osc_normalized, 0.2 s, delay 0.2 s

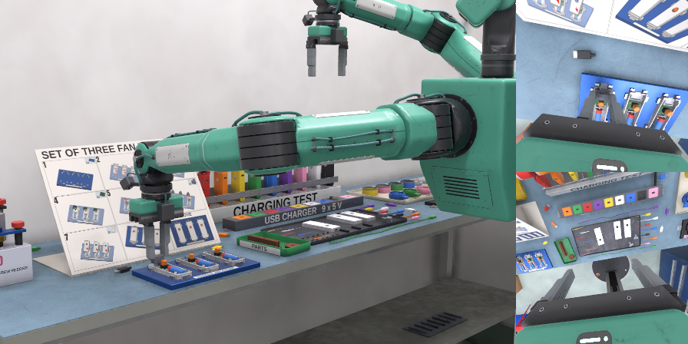R 536 36 1236, 0 0 -100, 0 -100 0, 110. L 490 632 851, 0 0 -100, -1 -100 0, 25. Base. Camera -766 1496 1255, 73 -67 -15, -68 -73 0

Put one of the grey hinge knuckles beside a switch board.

[0.000, 0.000, 0.000, 0.000, 0.000, 0.000, -1.00, -0.010, -0.002, -0.014, -0.001, 0.002, 0.014, 0.62, 0.000, 0.000, 0.000]
